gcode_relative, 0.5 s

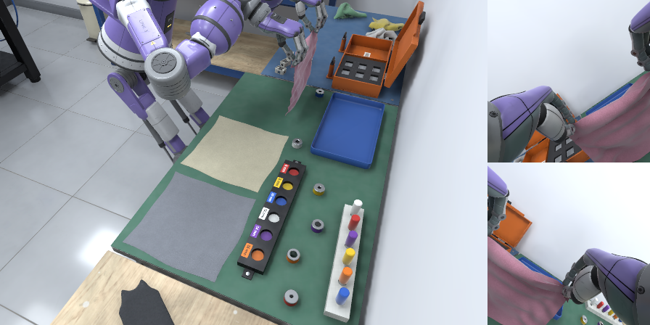R 522 -98 242, 34 0 -94, 94 0 34, 0, tips 16 42 123, 21 57 125, 4 55 124, -12 52 122. L 522 100 242, 33 0 -94, -94 0 -33, 0, tips 15 -42 123, 21 -55 125, 4 -54 125, -13 -51 122. Base. Camera 728 -946 731, -27 63 -73, 92 39 0

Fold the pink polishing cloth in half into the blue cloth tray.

M100 (base) 5.8 -3.1 0.0
